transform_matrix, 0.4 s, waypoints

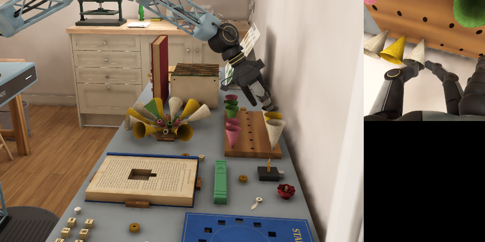R 1073 -6 933, 57 -19 -80, 2 98 -21, 0, tips 0 -13 176, 30 125 157, 0 10 179, -30 124 157. Base. Camera 831 -1224 1379, -4 92 -38, 100 4 0
matrix: -0.819 0.019 0.573 1.073 -0.108 0.976 -0.187 -0.006 -0.564 -0.215 -0.798 0.933; gripper: 0.000; thumb: 0.000 -0.013 0.176; index: 0.030 0.125 0.157; middle: 0.000 0.010 0.179; ring: -0.030 0.124 0.157
base: 0.000 0.000 0.000

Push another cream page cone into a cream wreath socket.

matrix: -0.819 0.019 0.573 1.073 -0.108 0.976 -0.187 -0.005 -0.563 -0.215 -0.798 0.939; thumb: 0.000 -0.007 0.172; index: 0.030 0.118 0.163; middle: 0.000 -0.003 0.172; ring: -0.030 0.118 0.163
